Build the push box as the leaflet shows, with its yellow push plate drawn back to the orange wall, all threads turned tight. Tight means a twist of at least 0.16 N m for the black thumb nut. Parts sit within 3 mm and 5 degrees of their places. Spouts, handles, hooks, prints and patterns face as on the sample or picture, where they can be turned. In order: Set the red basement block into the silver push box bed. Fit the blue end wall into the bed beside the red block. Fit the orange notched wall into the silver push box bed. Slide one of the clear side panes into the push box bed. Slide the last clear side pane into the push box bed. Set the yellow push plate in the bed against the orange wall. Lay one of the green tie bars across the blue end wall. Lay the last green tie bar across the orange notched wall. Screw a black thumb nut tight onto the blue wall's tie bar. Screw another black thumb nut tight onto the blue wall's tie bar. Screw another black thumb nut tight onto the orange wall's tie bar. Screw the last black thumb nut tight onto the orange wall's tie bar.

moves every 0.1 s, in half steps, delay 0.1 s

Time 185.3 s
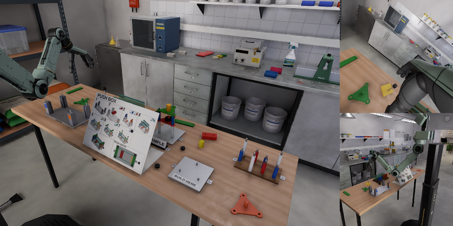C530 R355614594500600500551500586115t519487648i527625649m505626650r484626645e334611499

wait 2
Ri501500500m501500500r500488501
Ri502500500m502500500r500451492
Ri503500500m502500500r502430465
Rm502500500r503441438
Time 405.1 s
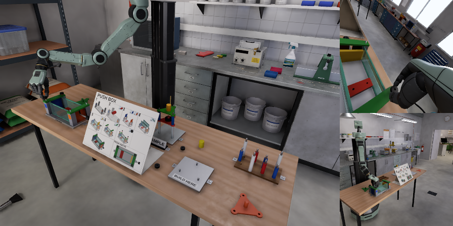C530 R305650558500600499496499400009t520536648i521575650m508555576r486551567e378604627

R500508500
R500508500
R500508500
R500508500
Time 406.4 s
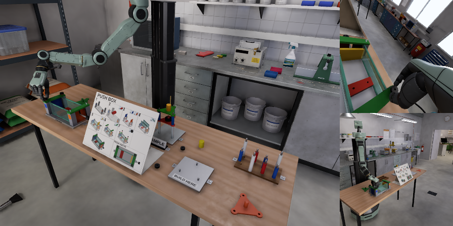C530 R305652558500600499496499400012t520535648i521577650m508555576r486551567e378604627

R500496510502500500500t500499500i500501500
R494496516t500498500i500502500
R478496524i500500499
R472498534
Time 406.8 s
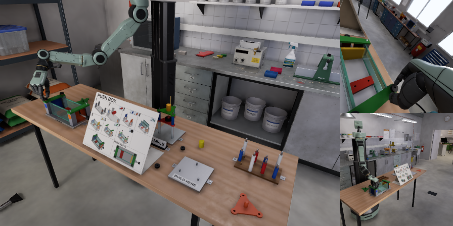C530 R304652561500600499496499400017t520533648i520585651m508555576r486551567e377603628

R488500546i500494498
R514502546i501491498
R544502526i501490498
R552498496i500497500m500500501r500499501
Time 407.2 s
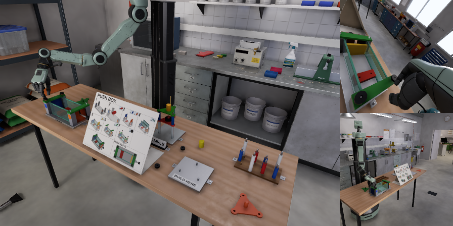C530 R305652569500600499496499400014t520533648i521578649m508555576r486551567e380608632

R534500466t500499500i500502501m500501504r500498505
R506502454502500498500i500503501m500498508r500499506
R478502462i499504501m500499505r500499507
R460502480i499505501r500499505
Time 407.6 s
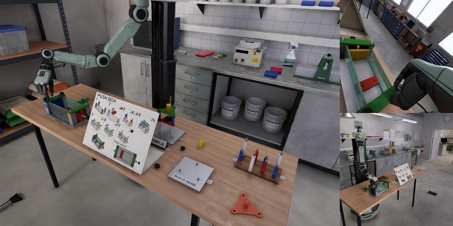C530 R309651561500600500496500400014t520532648i521578650m508553582r486550574e381607628

R452500508i498504501m500500503
R464500532i499500500
R486500546
R514502544i500495499m500500502
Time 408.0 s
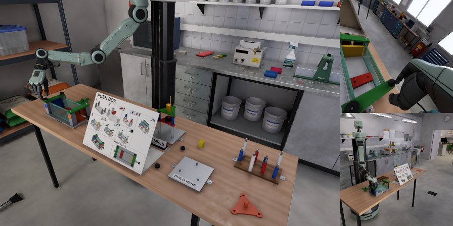C530 R301651565500600500496500400019t520532648i519587651m508553585r486549577e376603630

R542502528i501493499
R554502498i501494499
R540502466
R510500454
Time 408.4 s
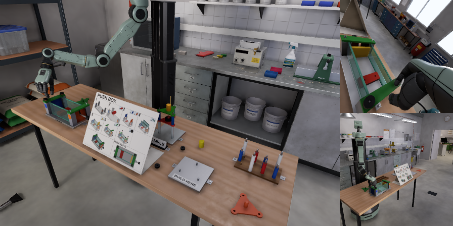C530 R309651568500600499496499400015t520532648i521578650m508553586r486549577e382610632

R480502462i499503500
R460502480
R452502508i499504501
R464502532i499501500
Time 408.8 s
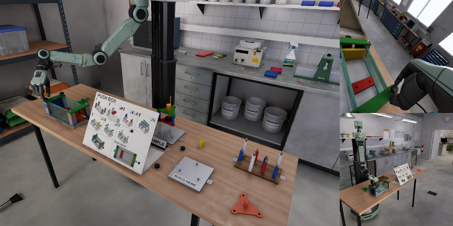C530 R303651561500600500496500400017t520532648i520583650m508553586r486549577e377603627

R488502548
R516502546i500496500
R542504528i500495500
R552504498i500496500
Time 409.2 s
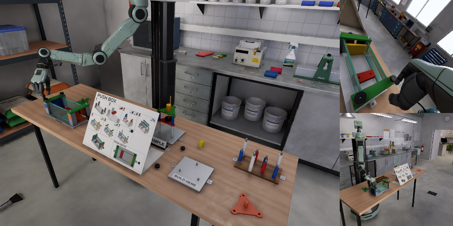C530 R305651569500600499495499400015t520532648i520580650m508553586r486549577e380608632

R538502468
R510500454i500501500
R478502462
R460502482i499504500
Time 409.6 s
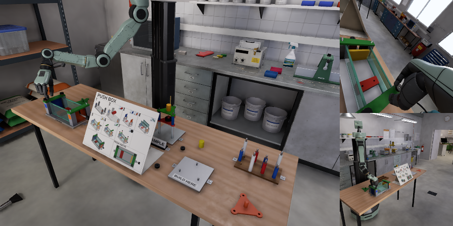C530 R308651561500600500496500400015t520532648i521578650m508553586r486549577e381607628

R452504512i499504500
R458506512i499501500
R472504466
R494500440i500498500m500499501r500500501
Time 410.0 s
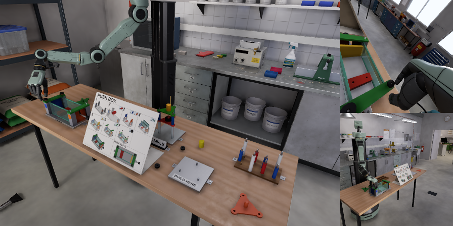C530 R300652559501600500496500400017t520532648i520583650m508553586r486549577e373598625

R524498474m500500502r500500502
R544500508r500500502
R550500500t502499501i500499500m500500502
R548504492t506500501
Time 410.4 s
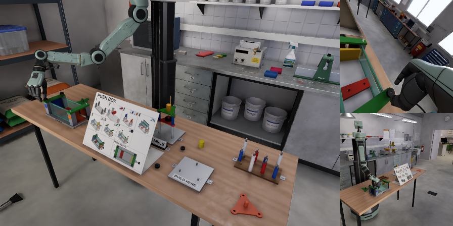C530 R306651555500600500496500400019t515530648i520582650m508553588r486549579e379603625

R532508530t506502501
R506506560
R476500532t500501500r500500501
R456498498t499500500
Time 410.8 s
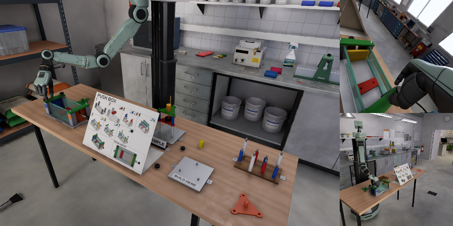C530 R309652561500600500496500400017t521531649i520582650m508552589r486549579e381608629

R452498506
R454502512
R470504470t499500500i500495499
R490498442
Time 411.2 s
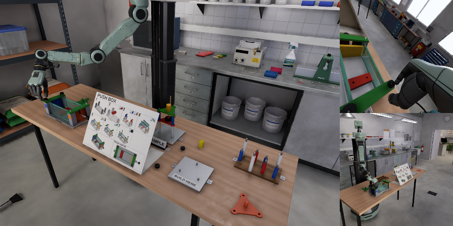C530 R300652561501600500496500400017t520531649i520582650m508552589r486549580e375601628

R520496472i500499500
R544500506
R552502498
R546500486t504502500
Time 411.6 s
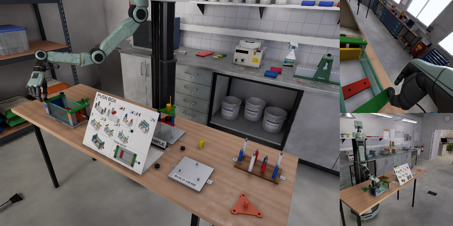C530 R306652556500600500496500400020t516527649i520581650m508552589r486549580e379604625

R530502524t505505499
R510504560
R480502536t501501500
R458498498t499499500
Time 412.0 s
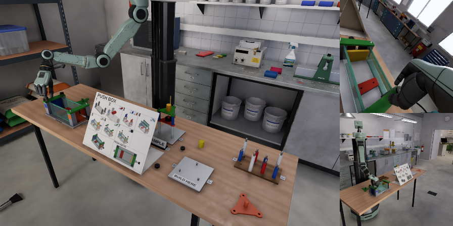C530 R309652562500600500496500400016t521532649i520581650m508552589r486549580e382608629

R450498502
R452502514
R468502476
R488500440i500497499
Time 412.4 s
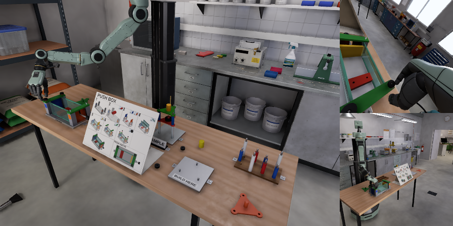C530 R300652559501600500496500400017t520531649i520581650m508552589r486549580e374599626

R518498466i500499500
R542498506
R552500500
R548500484t503502500
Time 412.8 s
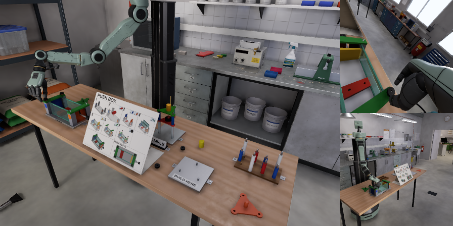C530 R306652556500600500496500400020t517528649i520581650m508552589r486549580e379604625

R532502520
R512504560t503505500
R482502538t501501500
R460500498
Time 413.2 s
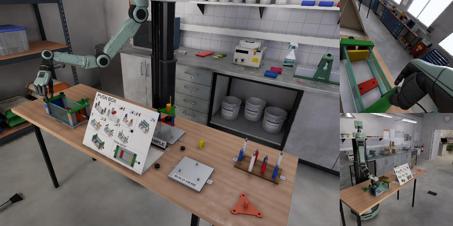C530 R309652562500600500496500400015t520532649i521581650m508552589r486549580e382608629

R450498502t499499500i499500500
R452502516
R466502480i500496499
R486500440
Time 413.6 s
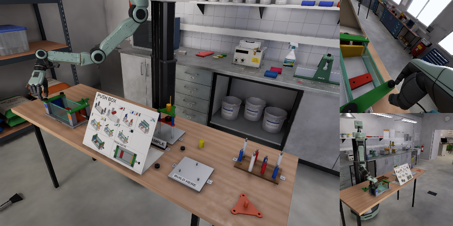C530 R301653562501600500496500400017t520531649i520582651m508552589r486549580e376602628

R516496460
R540500506
R534508524
R514512518
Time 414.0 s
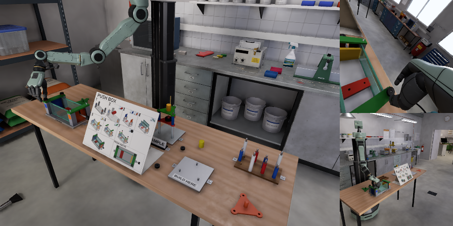C530 R305653557500600500496500400017t518530649i520581650m508552589r486549580e378603626

R502508508
R500506502
hold
hold
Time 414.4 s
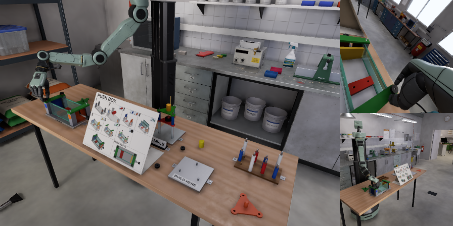C530 R305653559500600500496500400017t519531649i520581650m508552589r486549580e378604626

Rt500503500i500497500
Rt501505500i501496500
Ri501495500
Rt500506500i500495500
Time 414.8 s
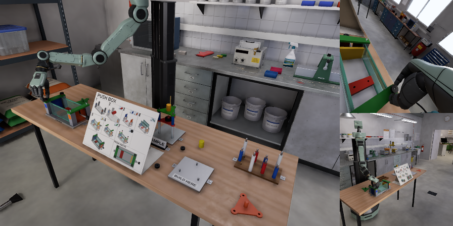C530 R305653559500600500496500400013t519533649i521578650m508552589r486549580e378604626

Rt500505500i499500500
Rt500505500i500501500
Rt501506498i501493498r500500499
Rt502516495i503482495m500500497r500500497
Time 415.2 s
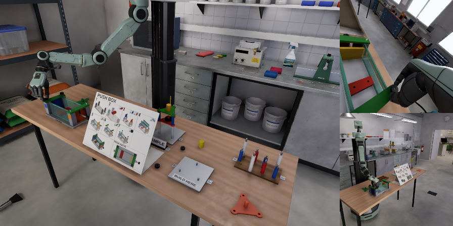C530 R305653559500600500496500400009t519537649i521577650m508552589r486549580e378604626

R500504498t503524491i505473490m500499496r500500496
Rt502524491
Rt502525491i504474490m500500496r500500497
Rm500500496r500500497
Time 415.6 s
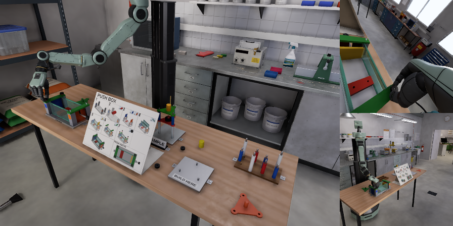C530 R305653558500600500496500400006t520538648i522575650m508552585r486549575e378604626

Rm500500496r500500497
Rm500500496r500501497
Rm500500496r500501497
R500502500500514500500
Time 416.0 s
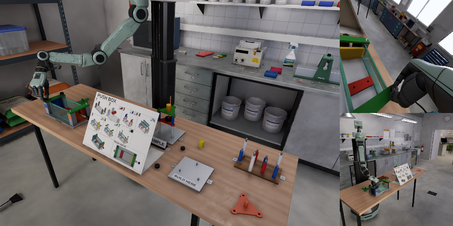C530 R305653558500600500496500400006t520538648i521575650m509552580r486549572e378604626

R500502500500542500500m500501497r500501497
R502502500500564500500
R500502500500570500500
R498502500500570502500t509524492m500501499r500501499
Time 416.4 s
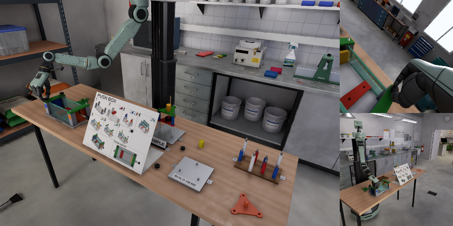C530 R305654558501600500462500408006t514539648i522574650m509553577r486551569e385610628

R498502500500568502500
R496502502500562502500t515524492i503477491r500501499
R496502504500536502500
Rt517523493i502479492
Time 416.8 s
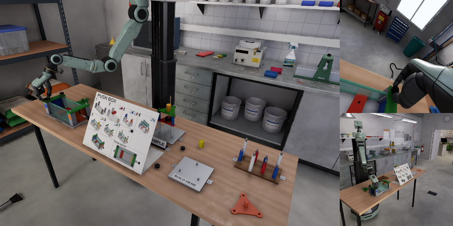C530 R305654558500600499424499435006t510538647i523573649m509554576r486552567e395617627

R498502504502504500500
Rt519523493i502480493
hold
R498502504500508500500t519523493i502481493
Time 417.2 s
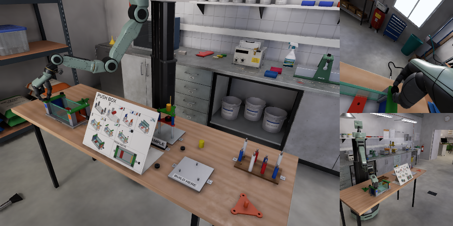C530 R305653558500600500423500436006t512538647i523573650m509554576r486552567e395617626

R498502502500532500500t519522493
R500502502500556500500i501481493
R506502496500554500500
R506502492500528500500t514523492i503480493
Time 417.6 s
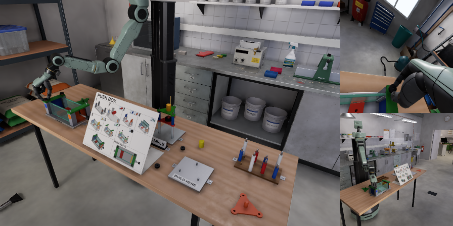C530 R304653560500600499409500459005t516539648i521573649m509554576r486552567e397618625

R508502488t514524491i503479492
R508502486
hold
R508502486502512498500
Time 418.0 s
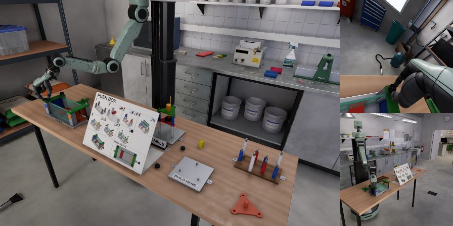C530 R304653560500600499406499466004t517540647i521572649m509554576r486552567e398618624

R508502484502540498500t515523492i503480493
R508502482500558500500t505521493i504478492
R508502482500546500500
Rt507519494i503482493
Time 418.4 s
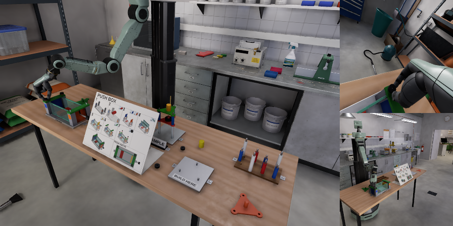C530 R304654560499600500400499496001t513542647i522570649m509554576r486552567e399617620

R504502484500504498500t510516496i503484494
Rt510513496i503486495
Rt510513496i502486495
R506500484t509509498i501490497m500500502r500499502
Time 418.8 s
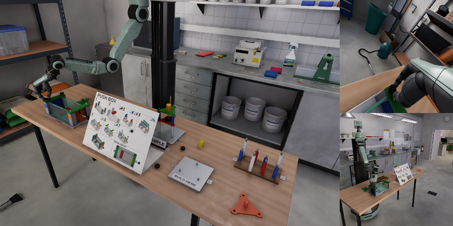C530 R304654560499600500400499501001t511542646i522570649m509554576r486552567e399616618

Rt509499500i500502499m500497504r500498506
Rt509489502i499512501m500497509r500497511
R506498486t509487502i498514501m499499507
Rt506488501i498512501m499501505r500499506
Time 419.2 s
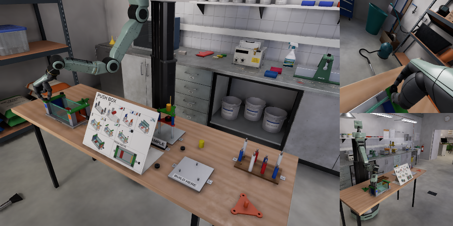C530 R305653558500600500400500501014t519532648i521581650m508551584r486548577e399616618

R500498498t502494500i499505500m500500503
R498498504t500499500i500501500m500500503
R498498504i500499500m500500503
hold
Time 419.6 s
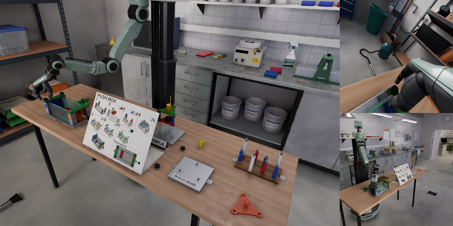C530 R305653559500600500400500501023t520527648i520586650m508551587r486548579e399615618

Rm500501502
hold
R502500498
R502494500
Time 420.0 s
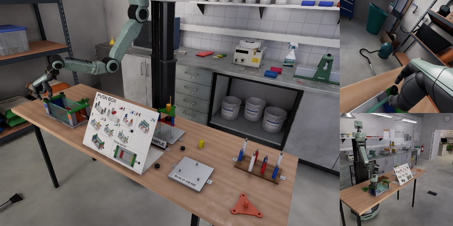C530 R305653558500600500400500501022t520527648i520586650m508552589r486548579e399615618

R500482500
R502468504
R508452514500502500500
R516448528500506500500
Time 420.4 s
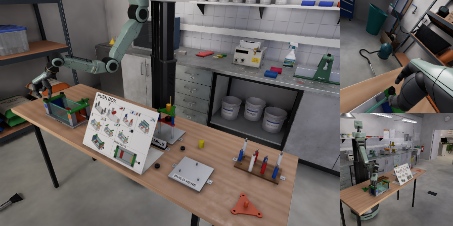C530 R306646560500600500400500501022t520527648i520586650m508552589r486548579e398615618

R526460540500510500500
R530476544500510498500
R524488536500508498500
R514494524
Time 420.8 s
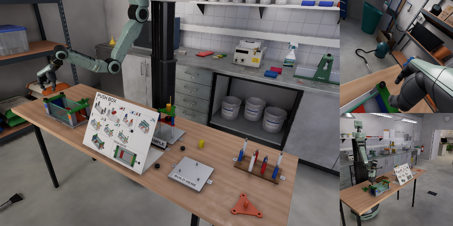C530 R311640568500600499400500508022t520527648i520586650m508552589r486548579e402619621

R506500510502502500500
R502500502
hold
hold
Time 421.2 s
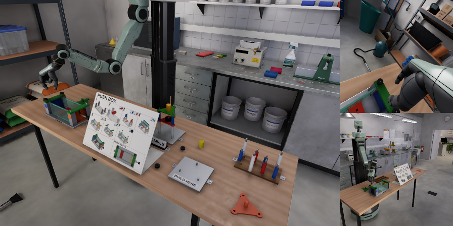C530 R312639570500600499400500509022t520527648i520586650m508552589r486548579e402619622

hold
B498500504
B494500510
B491500516
B488500522
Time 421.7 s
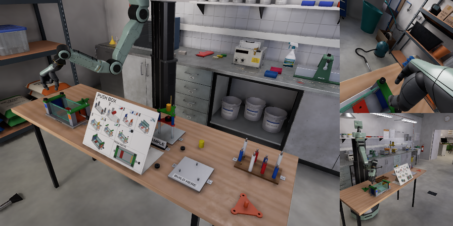C530 R317640567500600500400500506022t520527648i520586650m508552589r486548579e405619621

B484500528
R502500498 B481499533
B479499538
B476499542
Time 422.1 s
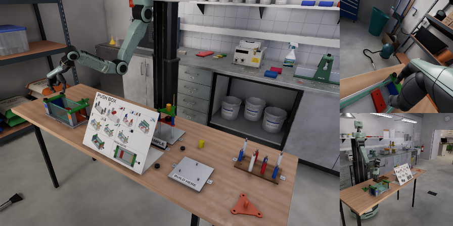C530 R335640556500600500400500496022t520527648i520586650m508552589r486548579e418619620

B473499547
B471499552
B469498555
R502498500 B467498559
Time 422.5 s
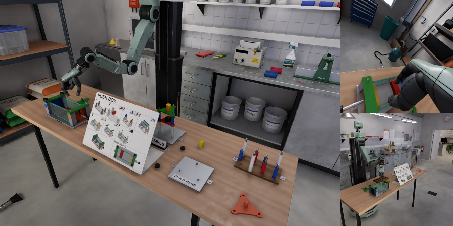C530 R365640545500600500402500480022t520527648i520586650m508552589r486548579e436619621

B466498561
B465498563
B464498565
B463498566
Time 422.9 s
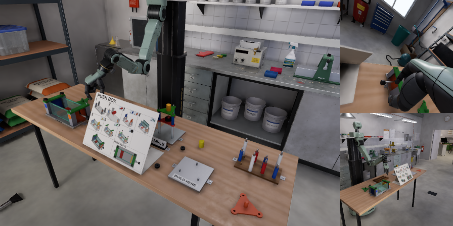C530 R405639537500600500408500461022t520527648i520586650m508552589r486548579e459619626

B462497567
B462497568
B463497566
B464497564
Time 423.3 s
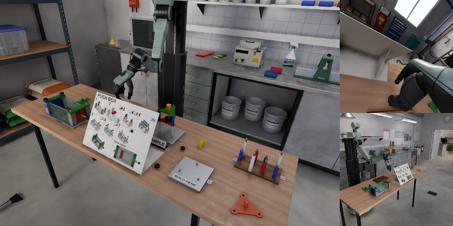C530 R448639538500600500418500442022t520527648i520586650m508552589r486548579e482619636

B464498563
B465498560
R498500500500500498500 B467498559
R500500500 B469498557
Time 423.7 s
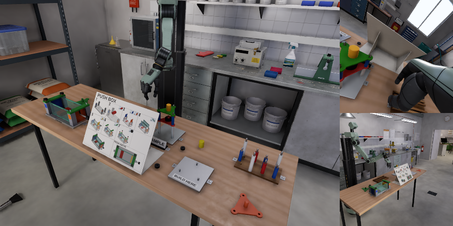C530 R486639547500600500431500428022t520527648i520586650m508552589r486548579e501619650

B471498552
B473498548
R498500500 B476498543
B478498538
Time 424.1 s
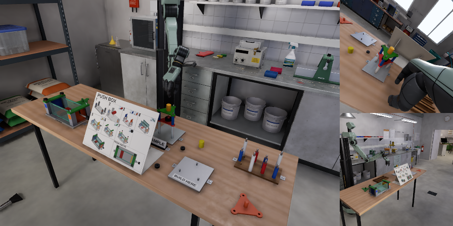C530 R515639559501600500443500418022t520527648i520586650m508552589r486548579e513619663

B481499533
R498502498 B484499527
B487499523
B490499518
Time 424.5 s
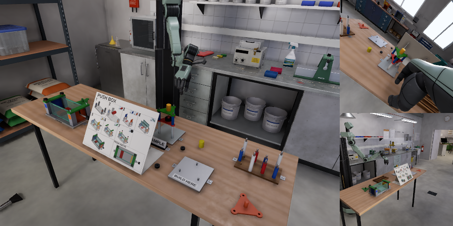C530 R528639568501600500450500413022t520527648i520585650m508552589r486548579e518619670

R498500500 B494499512
B498499507
R498500498 B502499504
B508499503
